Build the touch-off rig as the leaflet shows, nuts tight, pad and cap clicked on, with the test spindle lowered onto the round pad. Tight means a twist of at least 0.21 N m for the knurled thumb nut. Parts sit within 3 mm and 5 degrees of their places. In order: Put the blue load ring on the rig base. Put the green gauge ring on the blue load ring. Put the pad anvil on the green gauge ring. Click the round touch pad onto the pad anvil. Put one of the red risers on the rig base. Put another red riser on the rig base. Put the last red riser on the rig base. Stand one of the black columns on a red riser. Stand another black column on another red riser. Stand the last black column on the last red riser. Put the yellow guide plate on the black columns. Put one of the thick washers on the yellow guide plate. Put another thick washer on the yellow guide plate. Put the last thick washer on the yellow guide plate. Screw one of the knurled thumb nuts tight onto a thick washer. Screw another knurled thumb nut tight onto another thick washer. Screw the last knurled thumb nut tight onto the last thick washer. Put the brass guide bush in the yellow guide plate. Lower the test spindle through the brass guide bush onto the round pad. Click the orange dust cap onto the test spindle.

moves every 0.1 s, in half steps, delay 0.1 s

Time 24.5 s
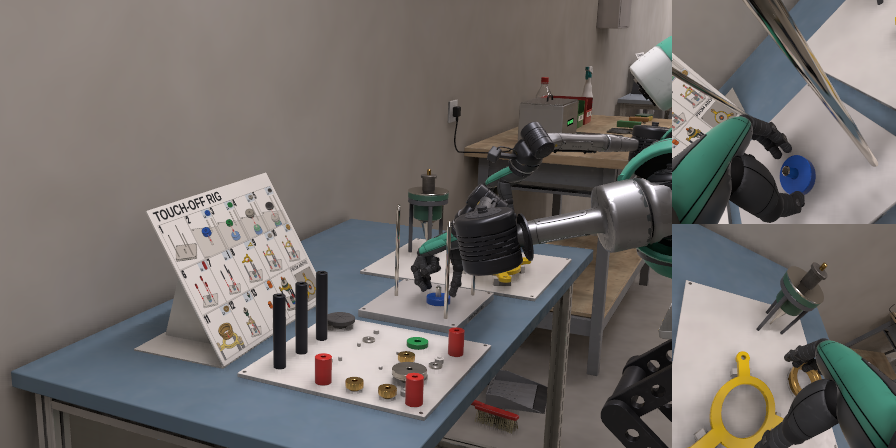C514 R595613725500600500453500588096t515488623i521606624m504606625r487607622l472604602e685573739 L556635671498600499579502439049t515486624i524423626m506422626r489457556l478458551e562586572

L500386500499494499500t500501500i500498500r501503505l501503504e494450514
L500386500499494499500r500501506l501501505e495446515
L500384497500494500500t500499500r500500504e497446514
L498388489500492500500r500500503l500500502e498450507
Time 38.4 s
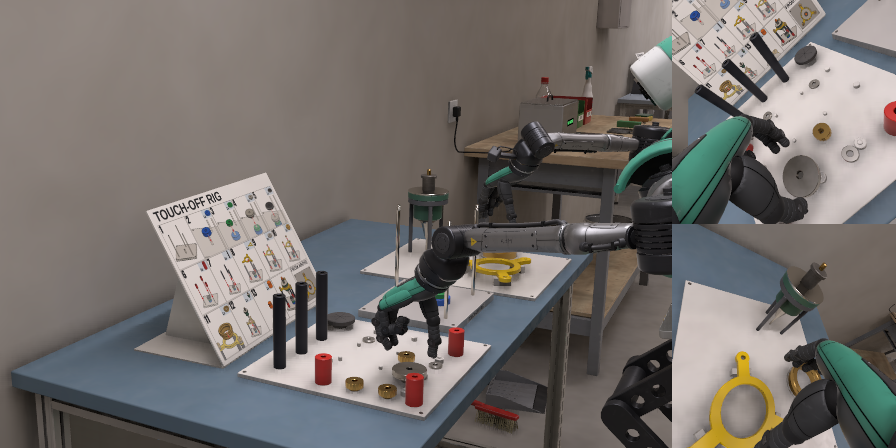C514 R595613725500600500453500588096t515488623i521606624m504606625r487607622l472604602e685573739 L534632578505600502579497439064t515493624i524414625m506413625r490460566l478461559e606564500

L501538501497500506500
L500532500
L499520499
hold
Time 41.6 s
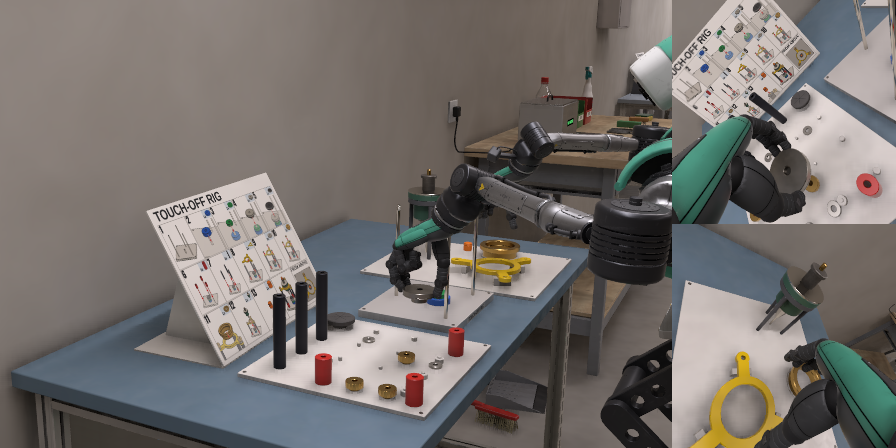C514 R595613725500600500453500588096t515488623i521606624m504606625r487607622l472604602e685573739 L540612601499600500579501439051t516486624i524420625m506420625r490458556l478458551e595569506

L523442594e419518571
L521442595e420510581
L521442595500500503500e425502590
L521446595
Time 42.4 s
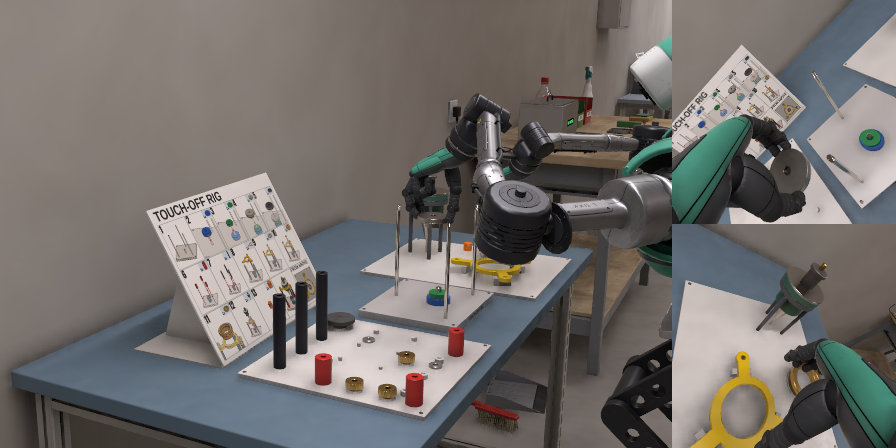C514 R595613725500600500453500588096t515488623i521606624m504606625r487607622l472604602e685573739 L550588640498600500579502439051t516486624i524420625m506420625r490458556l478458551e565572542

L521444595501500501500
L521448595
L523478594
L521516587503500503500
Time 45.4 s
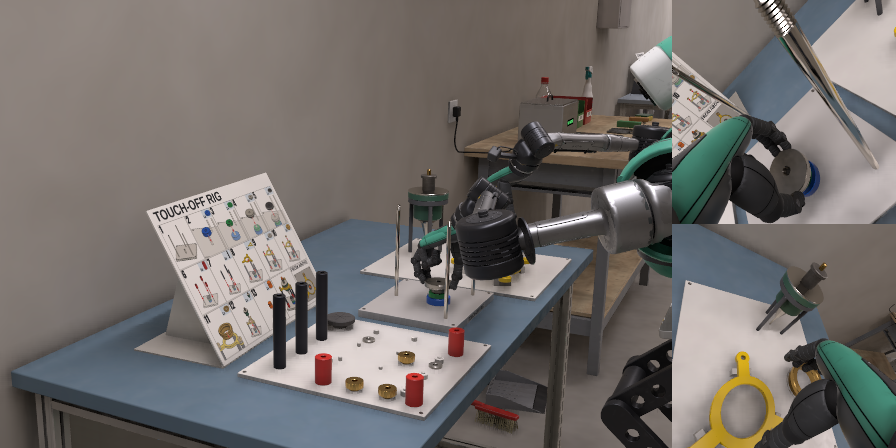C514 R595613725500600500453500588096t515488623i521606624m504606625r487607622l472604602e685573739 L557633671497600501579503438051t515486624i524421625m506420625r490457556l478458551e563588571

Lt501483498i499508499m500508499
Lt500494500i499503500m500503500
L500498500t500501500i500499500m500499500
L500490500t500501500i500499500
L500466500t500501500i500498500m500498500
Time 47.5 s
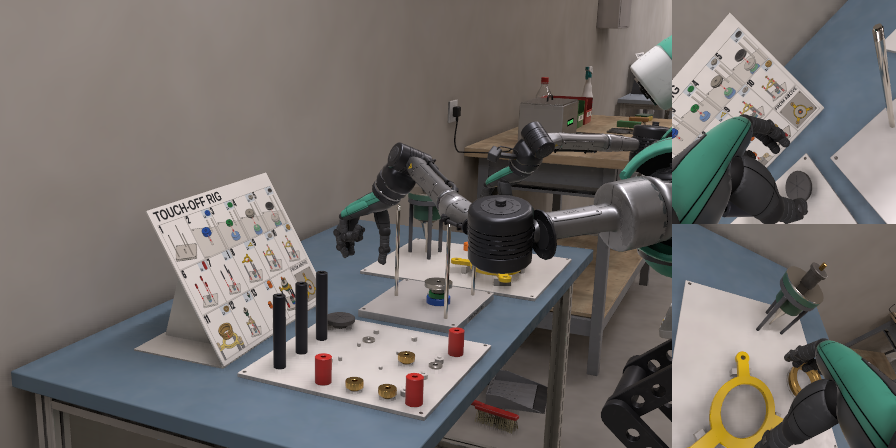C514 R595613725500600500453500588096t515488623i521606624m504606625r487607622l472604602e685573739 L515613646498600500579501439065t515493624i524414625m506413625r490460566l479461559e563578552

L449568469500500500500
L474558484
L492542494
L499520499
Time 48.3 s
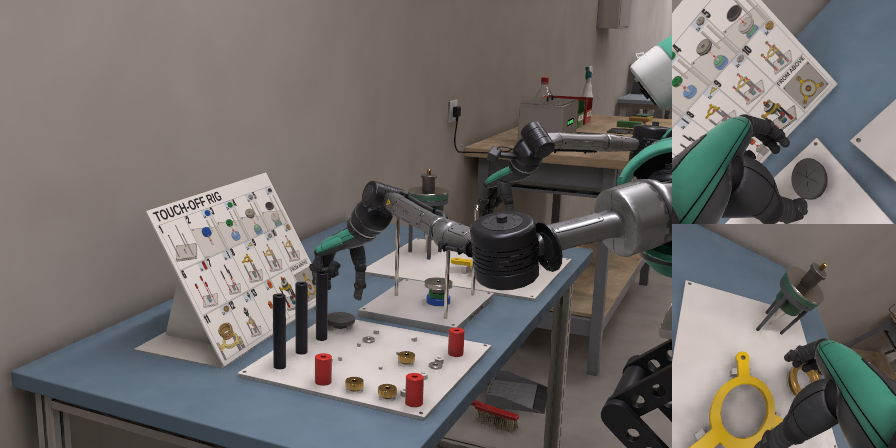C514 R595613725500600500453500588096t515488623i521606624m504606625r487607622l472604602e685573739 L505627640498600500579501439065t515493624i524414625m506413625r490460566l479461559e564584549

L499544501
L499554501
L501550501
L501540501
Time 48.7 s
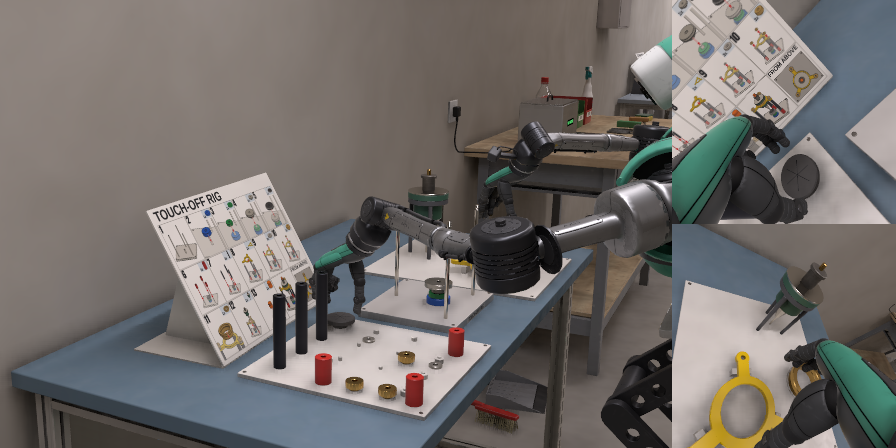C514 R595613725500600500453500588096t515488623i521606624m504606625r487607622l472604602e685573739 L505636641499600501579501439065t515493624i524414625m506413625r490460566l479461559e565586550

L501530499500500500500
L501518499
hold
hold
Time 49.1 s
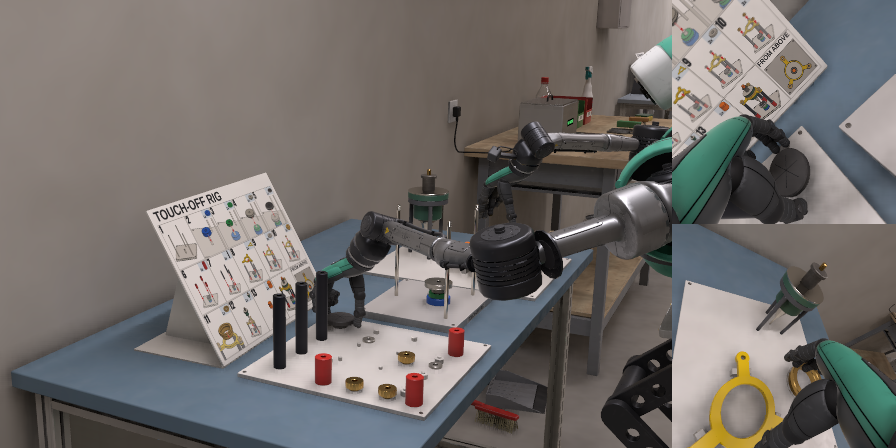C514 R595613725500600500453500588096t515488623i521606624m504606625r487607622l472604602e685573739 L505641641499600501579501439065t515493624i524414625m506413625r490460566l479461559e565588550

L500498500
Lt500497500i499503500m500503500
Lt500495500i499505500m500505500
Li500505500
Lt500496500i500505500m500505500
Lt500496500i500505500m501505500
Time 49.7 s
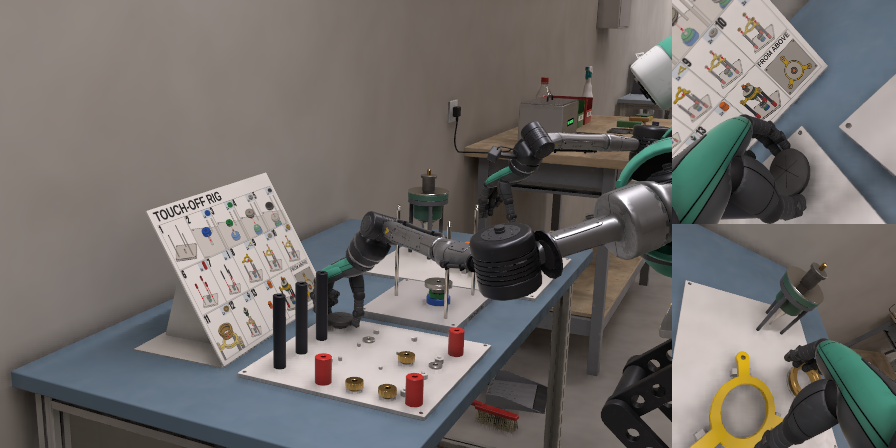C514 R595613725500600500453500588096t515488623i521606624m504606625r487607622l472604602e685573739 L505641641499600501579501439056t515489624i523418625m506418625r490460566l479461559e565588550

Lt500501500i500505500m501505500
Lt500496500i500501500m500501500
Lt501487499i499504500m500504499r500500498l500499498
Lt501479497i499507499m499507498r500500497l500500497
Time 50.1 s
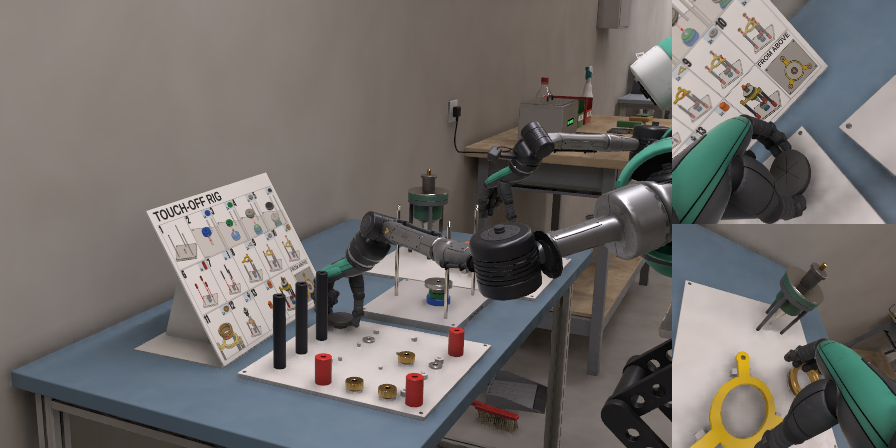C514 R595613725500600500453500588096t515488623i521606624m504606625r487607622l472604602e685573739 L505641641499600501579501439053t515489625i524421626m506420626r490460566l479461559e565588550

Lt501479497i499509499m500509498
Lt501479496i499512498m500512497r500500497l501500498
Lr500500497l501499498
Li499512498l501499498
Lr500500497l500500498
hold
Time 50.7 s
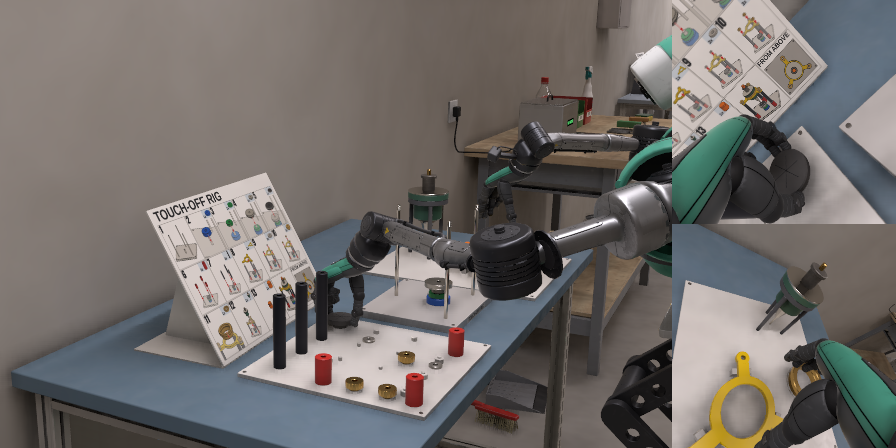C514 R595613725500600500453500588096t515488623i521606624m504606625r487607622l472604602e685573739 L505641641499600501579501439049t515486624i524422625m506421625r490460561l479460555e565588550

L500494500r500499497l500500498
L500470500
L500440500
L503410503t502479497r500499498l500499499
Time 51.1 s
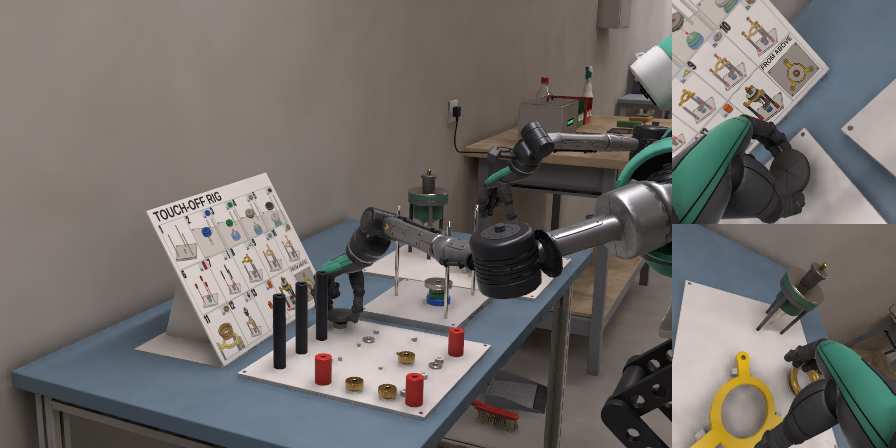C514 R595613725500600500453500588096t515488623i521606624m504606625r487607622l472604602e685573739 L505638641499600501579501439049t515486624i524422625m506421625r490459558l479460553e565588550

L511398506e492460500
L533402521
L560422537r499499499l500499499
L581442551
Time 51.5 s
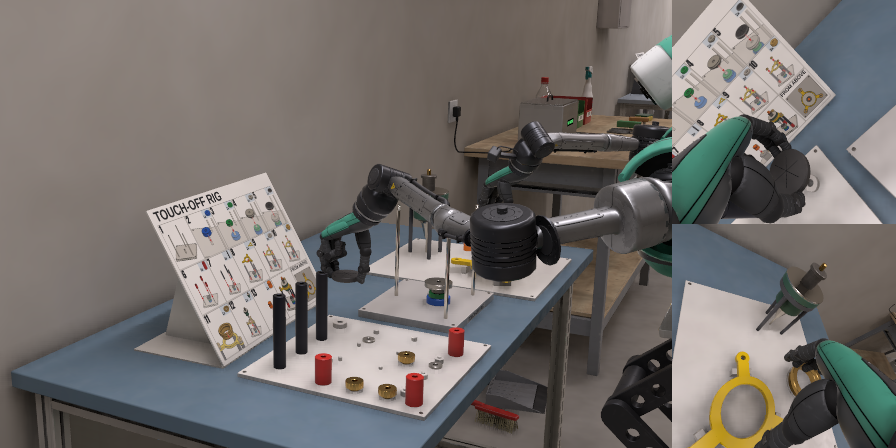C514 R595613725500600500453500588096t515488623i521606624m504606625r487607622l472604602e685573739 L510618643499600501579501439049t515486624i524422625m506422625r490458556l478459552e564581550

L589454556
L592460557
L590458558e490482539
L592460557e490478545
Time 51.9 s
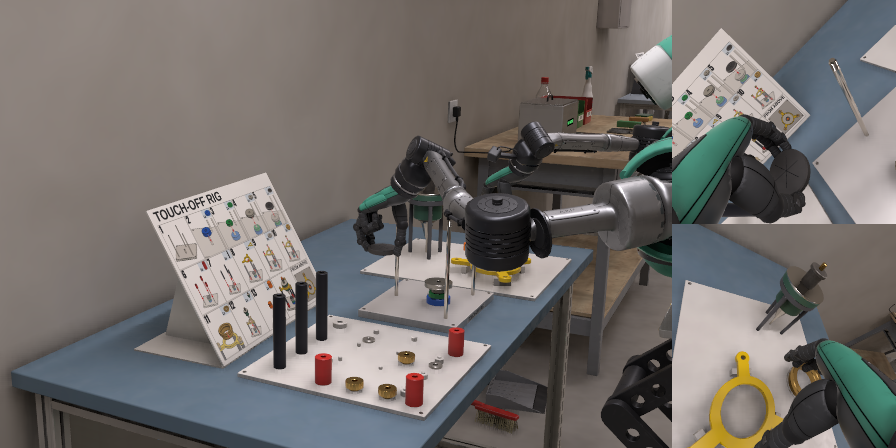C514 R595613725500600500453500588096t515488623i521606624m504606625r487607622l472604602e685573739 L528609654499600501579501439049t515486624i524422625m506422625r490458556l478458551e562578555

L593462558
L594474559
L590494558
L572538545
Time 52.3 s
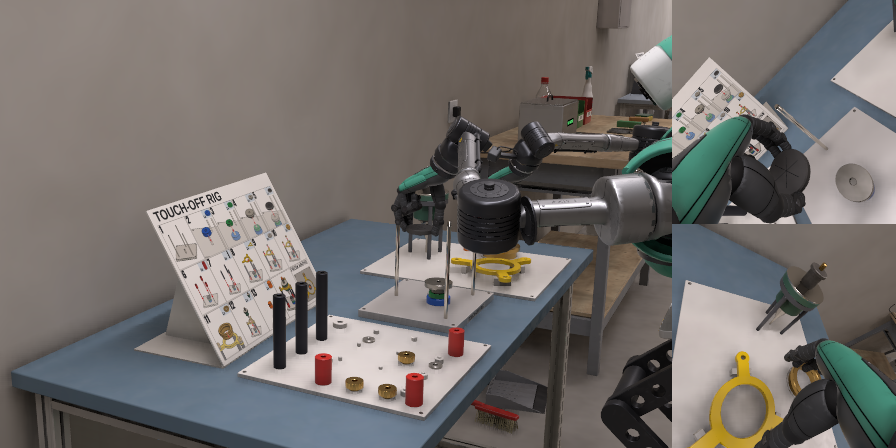C514 R595613725500600500453500588096t515488623i521606624m504606625r487607622l472604602e685573739 L548603666499600501579501439049t515486624i524422625m506422625r490458556l478458551e561575565

L549576528e504530524
L524596513e504536504
L507592504e504536496
L500570500
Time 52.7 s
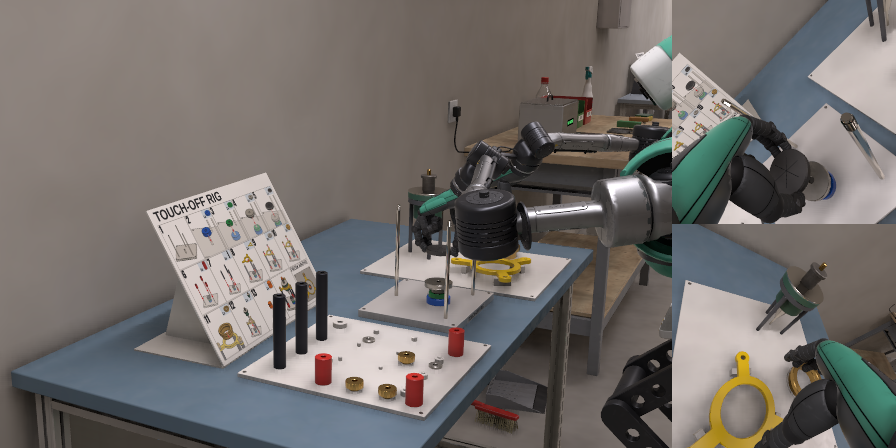C514 R595613725500600500453500588096t515488623i521606624m504606625r487607622l472604602e685573739 L557618671499600500579501439049t515486624i524422625m506422625r490458556l478458551e561580572

L500544500
L500518500
L501506499
hold
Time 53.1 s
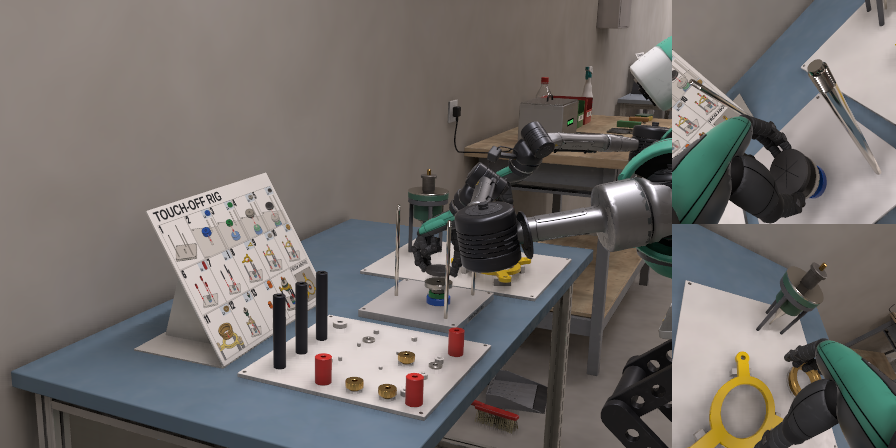C514 R595613725500600500453500588096t515488623i521606624m504606625r487607622l472604602e685573739 L557626671499600501579501439050t515487624i524422625m506422625r490458556l478458551e562585571

hold
L500500500
L500504500
L499508499
L499510499
L499510499
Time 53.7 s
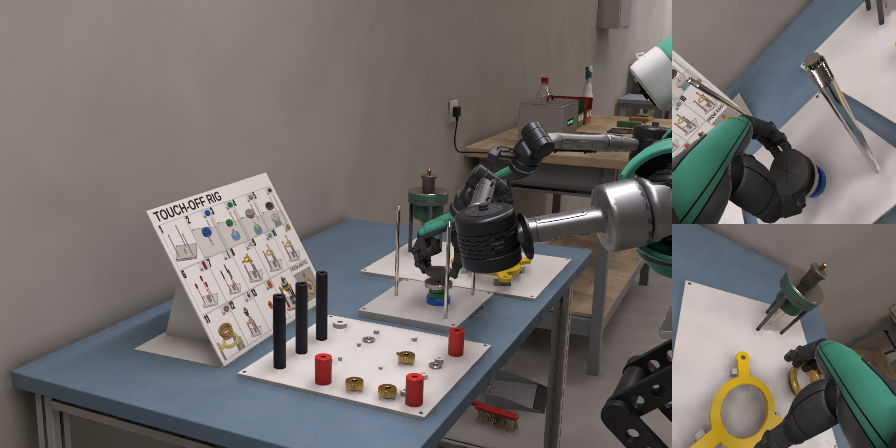C514 R595613725500600500453500588096t515488623i521606624m504606625r487607622l472604602e685573739 L557627671499600500579501439050t515487624i524422625m506421625r490458556l478458551e562585571

L500512500
L500512500
L500510500
L500510500
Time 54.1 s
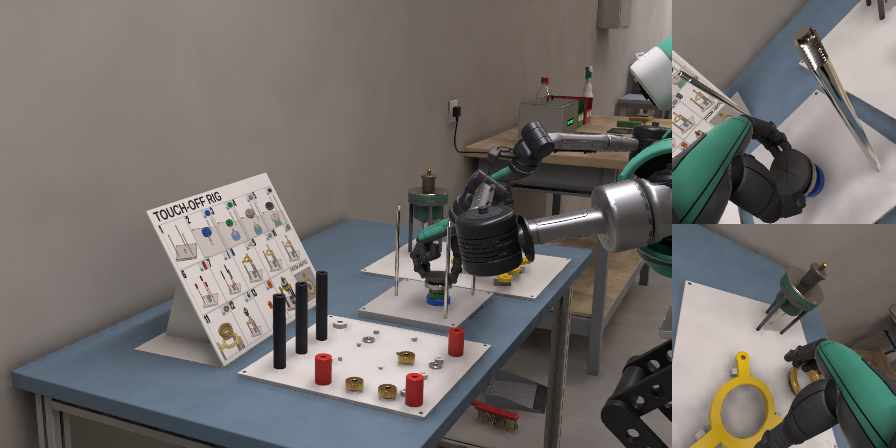C514 R595613725500600500453500588096t515488623i521606624m504606625r487607622l472604602e685573739 L556630671499600500579501439050t515487624i524422625m506421625r490458556l478458551e562586571

L500508500
hold
hold
hold
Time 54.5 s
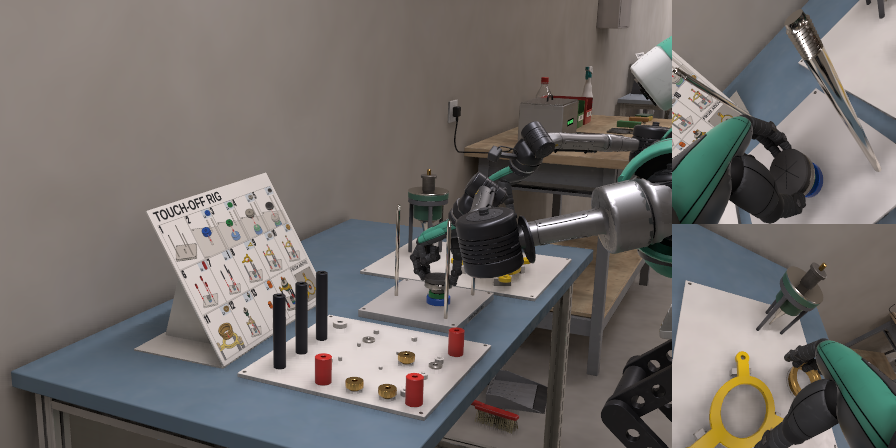C514 R595613725500600500453500588096t515488623i521606624m504606625r487607622l472604602e685573739 L556631671499600501579501439050t515487624i524422625m506422625r490458556l478458551e563587571

Lt502467493i499515498m499515497
L501506499t503461489i498518496m499518495
L501512499t503460489i498519496
L500520500m500519495r500499500
L499526499t503461489
L499530499
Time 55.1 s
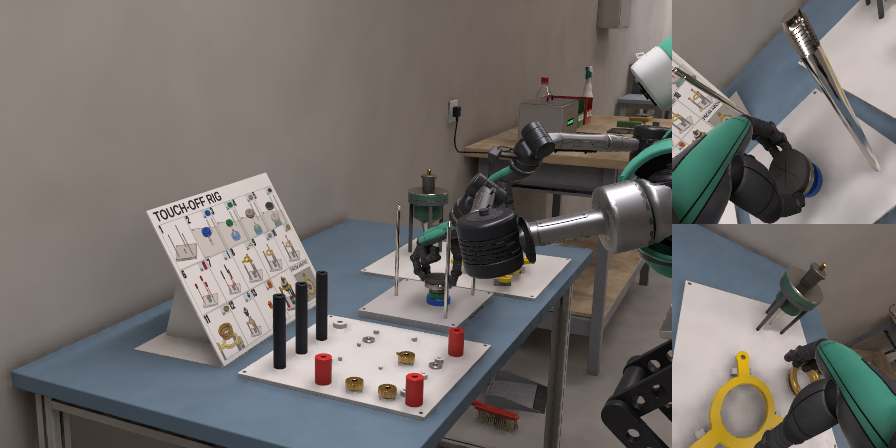C514 R595613725500600500453500588096t515488623i521606624m504606625r487607622l472604602e685573739 L556631671499600501579502439049t515486624i524423625m505422625r490457556l478458551e563587571

L499530499499500499500
L500526497
L500514497
L500502497
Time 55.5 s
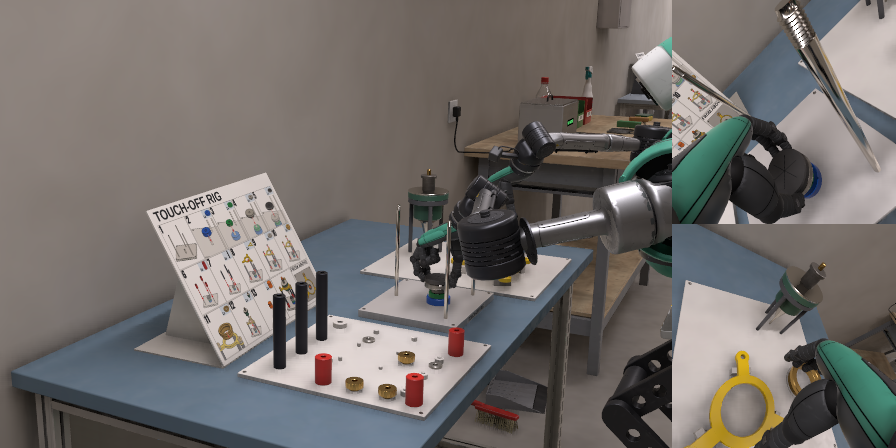C514 R595613725500600500453500588096t515488623i521606624m504606625r487607622l472604602e685573739 L556632672499600502579502439049t515487624i524423625m505422625r490457556l478458551e563588571

L500502500
L501502499
hold
hold
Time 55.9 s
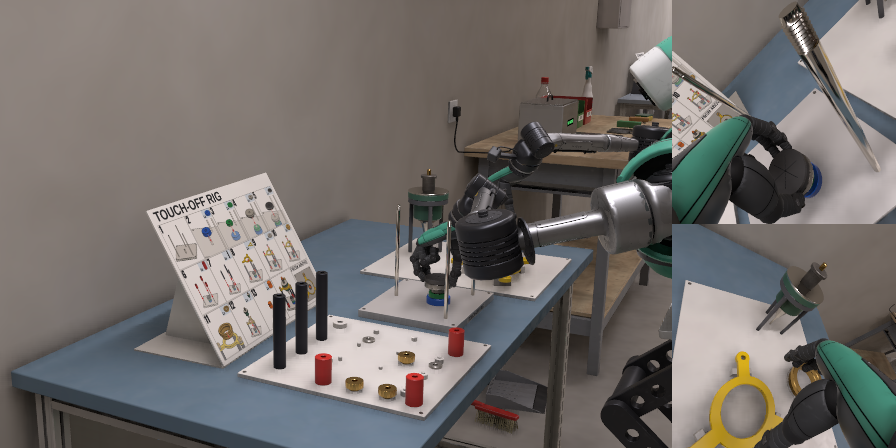C514 R595613725500600500453500588096t515488623i521606624m504606625r487607622l472604602e685573739 L556631671499600501579501439049t515487624i524423625m505422625r490457556l478458551e563587571

L500502500t502470493i498515497m501514496
L500500500t501490499i499505499m500505499
L500496500t500501500i500499500m500499500
L500490500t500501500i500499500
L500464500501502499500t500501500i500498500m500498500e496480498
L500434497503502497500t500501500i500498500m500498500e493468496
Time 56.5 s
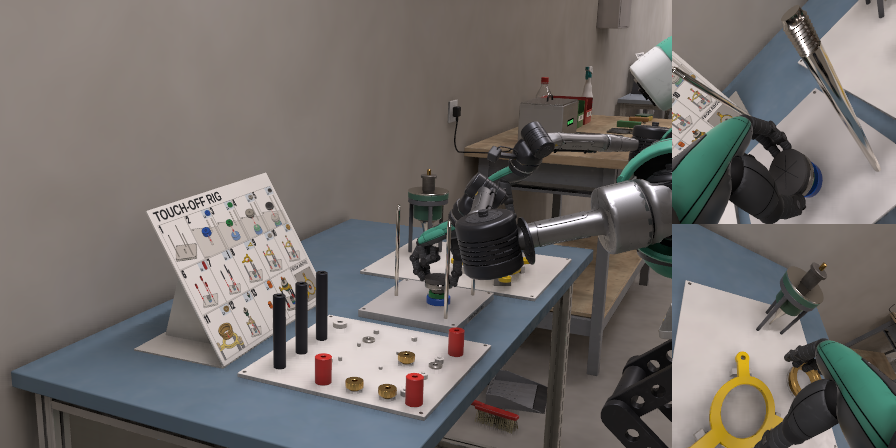C514 R595613725500600500453500588096t515488623i521606624m504606625r487607622l472604602e685573739 L556631671499600501579501439054t515489624i525421625m505420625r490457556l478458551e563587571

L500408497504504496500t500504500i500496500m500496500r500501501l500501501e493462493
L499394496506508492500t500502500i500498500m501498500r500501502e493462490
L498386489507510490500t501500500i499499500r500502506l501502505e495460480
L499390476509510489500t500498500r500501504l501501503e497464470
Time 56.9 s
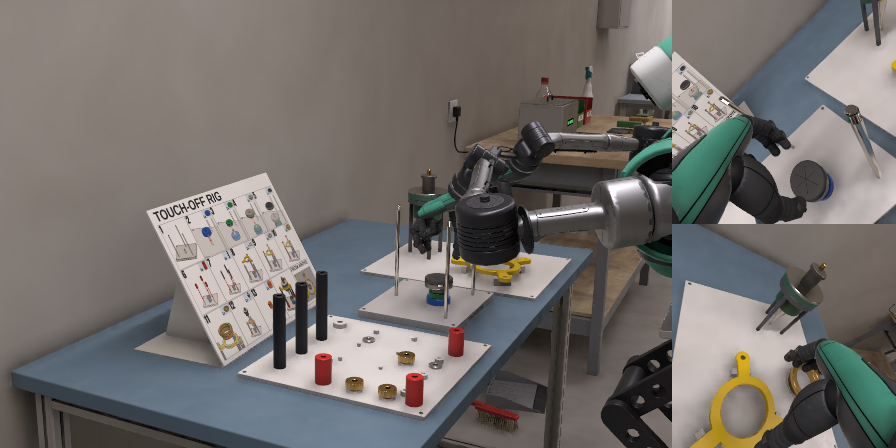C514 R595613725500600500453500588096t515488623i521606624m504606625r487607622l472604602e685573739 L556616671502600503577501437058t515491624i525418625m505418625r490457556l478459551e561580569

L500398453510510490500t500498500r500503504l501501506e500468450
L499412432509512489500r500502504
L500428412509512489500t500499500l500500504
L499446400509510489500l500500502
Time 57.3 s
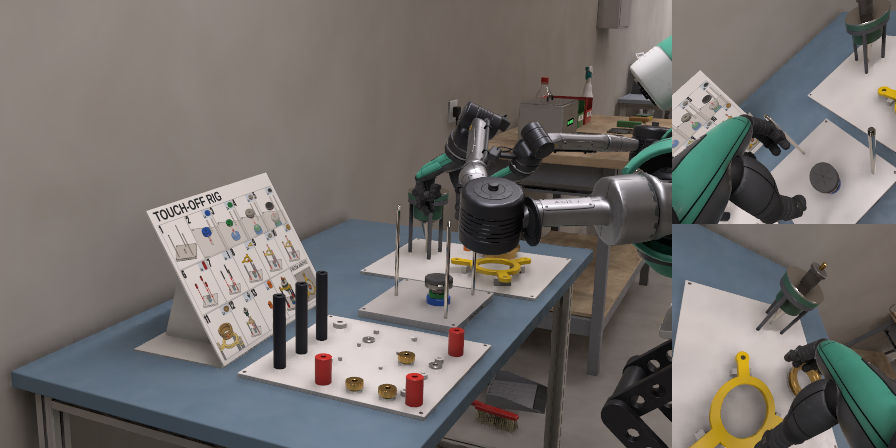C514 R595614725500600500453500588096t515488623i521606624m504606625r487607622l472604602e685573739 L557592662510599510572500430057t515490624i524418625m506417625r490461563l479461558e561573560

L501476390509510489500r500499501
L499506388510512488500r500499501
L499542397509512486500r500499501
L500568407507512487500
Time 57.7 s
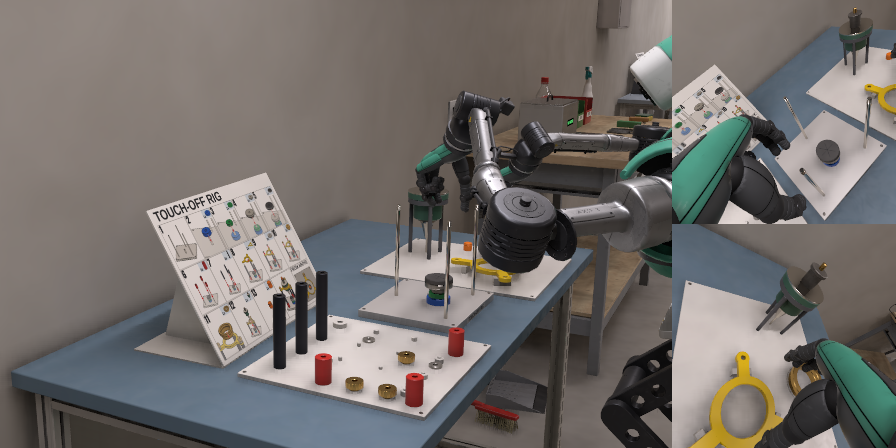C514 R595613725500600500453500588096t515488623i521606624m504606625r487607622l472604602e685573739 L557586644517597515567500426057t515489624i524418625m506417625r490460565l478461560e568574537

L500584418507510490500
L499590424507510490500
L501592425509510489500
L501590428509510489500
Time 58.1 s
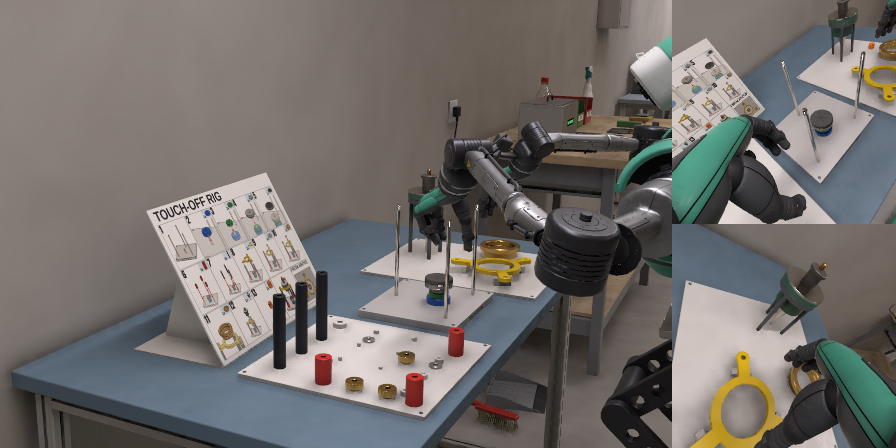C514 R595613725500600500453500588096t515488623i521606624m504606625r487607622l472604602e685573739 L557600625526595519561500420057t515489624i524418625m506417625r490460566l478461560e583575515

L499584432507508490500
L498576439506508492500
L499556455504506496500
L501536472503504497500
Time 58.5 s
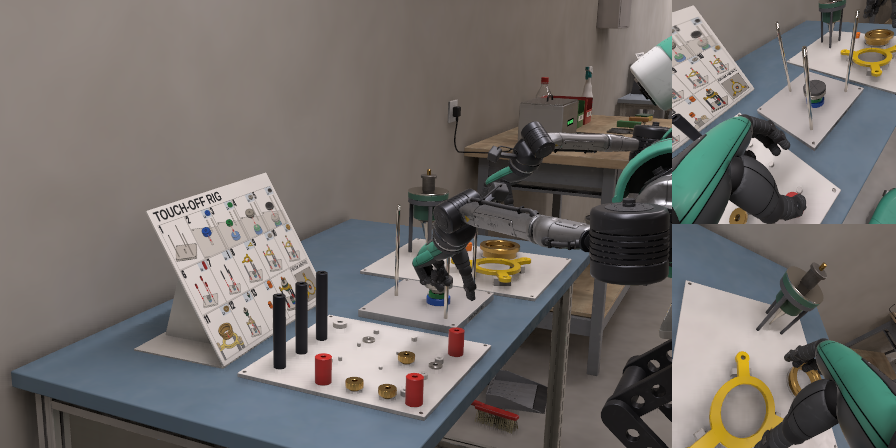C514 R595613725500600500453500588096t515488623i521606624m504606625r487607622l472604602e685573739 L557619610535591523554500416057t515489624i524418625m506417625r490460566l478461560e595569506

L500516486
hold
L501500499
hold
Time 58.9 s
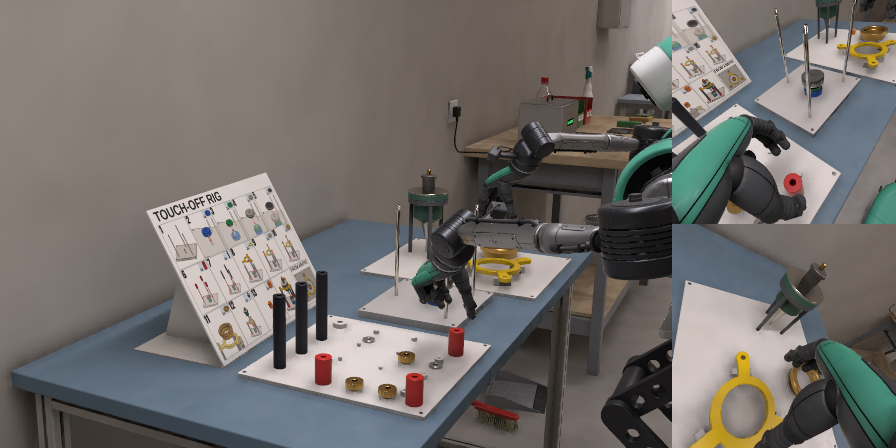C514 R595613725500600500453500588096t515488623i521606624m504606625r487607622l472604602e685573739 L557624606537590524553501415057t515489624i524418625m506417625r490460566l478461560e597567505

L500504500t500497500i500503500m500503500
L500522500t500495500m500502500
L501542501t501479497i499510499m500509498r500500498l501500498
L501550501t500499500i500501500m500501500r500500501l501500500
L499548501t500503500m500500501r500500501
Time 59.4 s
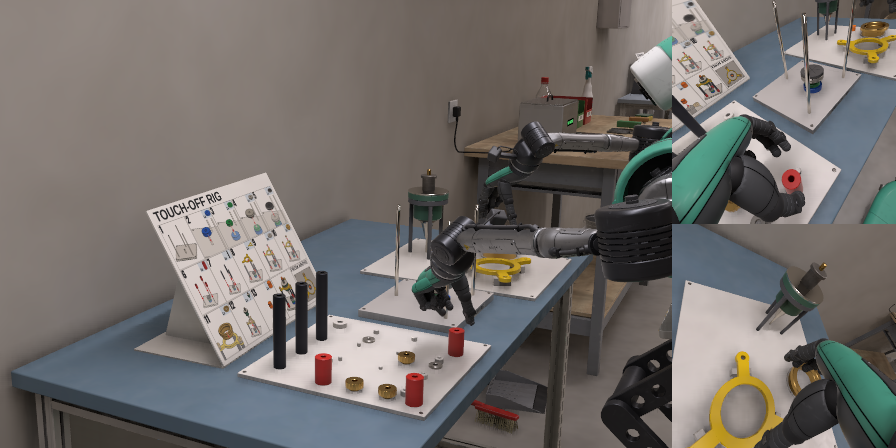C514 R595613725500600500453500588096t515488623i521606624m504606625r487607622l472604602e685573739 L557629606537590524553501415046t515482624i523422625m506421625r490460565l479461559e596568505

L500540500l500500501
L501532499
L500518500
hold
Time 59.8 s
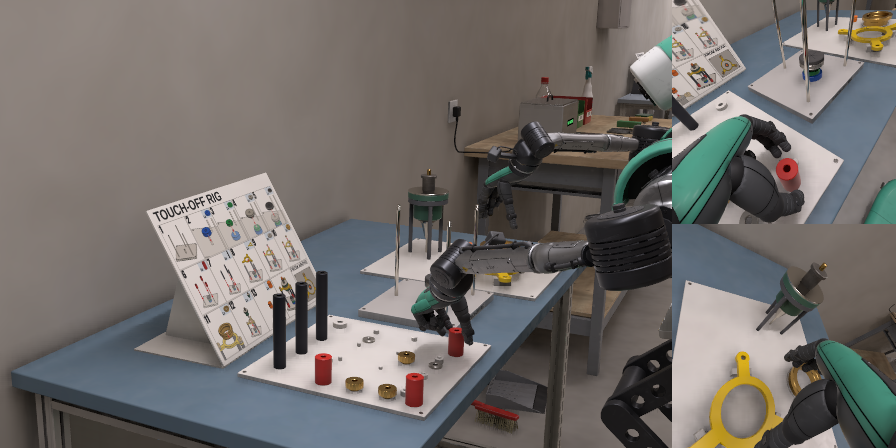C514 R595613725500600500453500588096t515488623i521606624m504606625r487607622l472604602e685573739 L557637606537590524553501415048t515485624i524421625m506421626r490460566l479461560e594571506

hold
hold
Lt500495500i500505500m500505499
L499498499
Lt500495500m500505500
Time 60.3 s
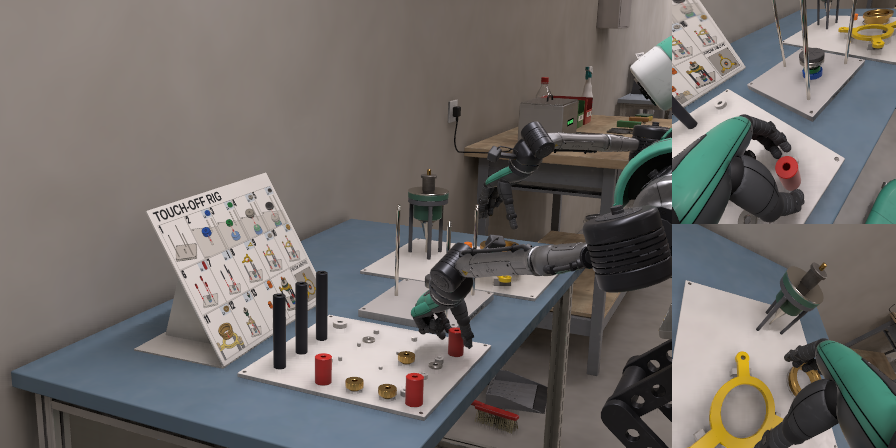C514 R595613725500600500453500588096t515488623i521606624m504606625r487607622l472604602e685573739 L557638606537590524553501415047t515484624i524422625m506422625r490460566l479461560e594571506

Lt500496500i500504500m500504500
Lt500497500i500504500m500504500
Lt500497500i500504500m500505500
L500500500t500496500i500504500m500504500
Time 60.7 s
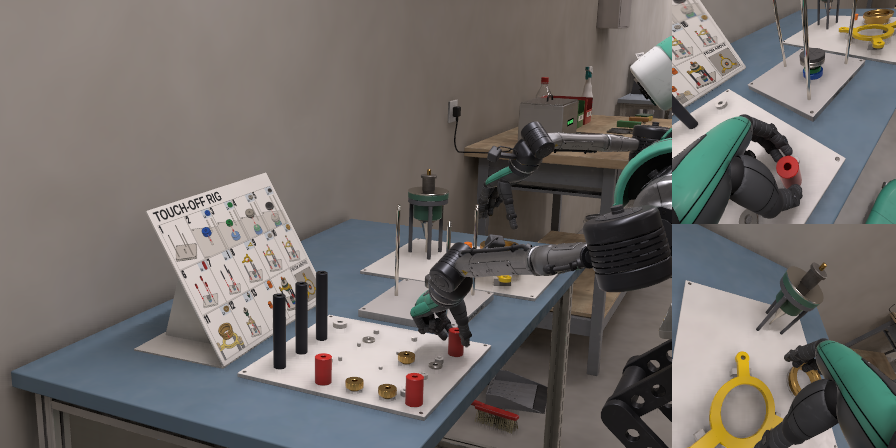C514 R595613725500600500453500588096t515488623i521606624m504606625r487607622l472604602e685573739 L557638606537590524553501415034t515478624i524429625m506429625r490460566l479461560e594571506

Li500504500m500504500
Lt500496500i500504500m500505500
Lt500496500i500504500
Lt500496500i500504500m500504500
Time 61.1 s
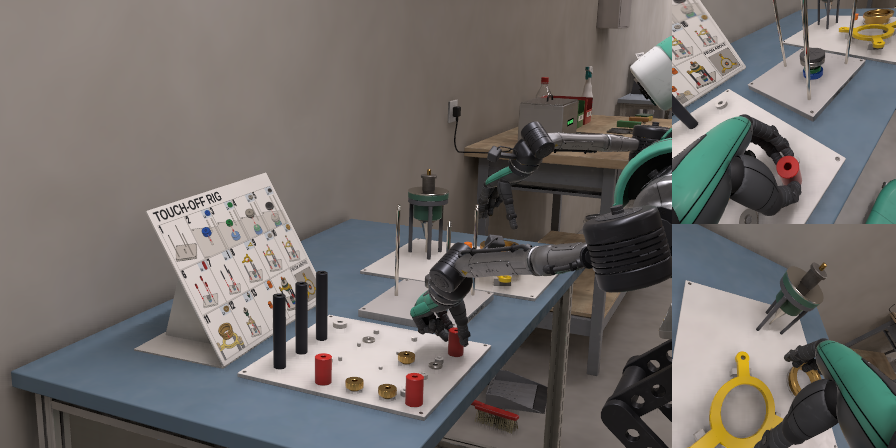C514 R595613725500600500453500588096t515488623i521606624m504606625r487607622l472604602e685573739 L556638606537590524553501415026t515475624i524433625m506434625r490460566l479461560e594571506

Lt500501500i500504500m501500500
Lt500496499i500501500m500502499
Lt501487497i499504499m500506498r500500498l500500498
Lt502478493i499508497m499509496r500500497
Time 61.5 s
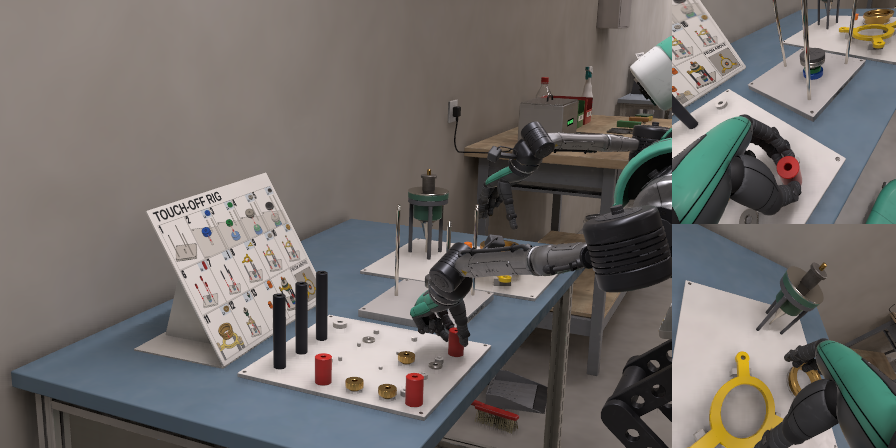C514 R595613725500600500453500588096t515488623i521606624m504606625r487607622l472604602e685573739 L556638606537590524553501415023t515474624i524436625m506436625r490460566l479461560e594571506

Lt502477493i499510497m499510496l501500497
Lt502477493i499511497m499511496r500500497
Lt502478493m500511496r500500497l501499497
hold
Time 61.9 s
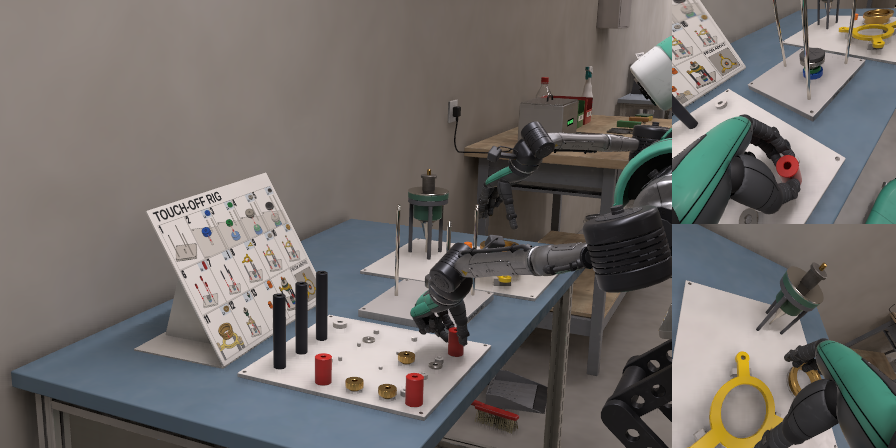C514 R595613725500600500453500588096t515488623i521606624m504606625r487607622l472604602e685573739 L557638606537590524553501415020t516471624i524436625m506436625r490460563l479461557e594571506

Lr500500497l500500498
Ll500500498
Lr500499497l500500498
hold
L500484503r500499498l500499498
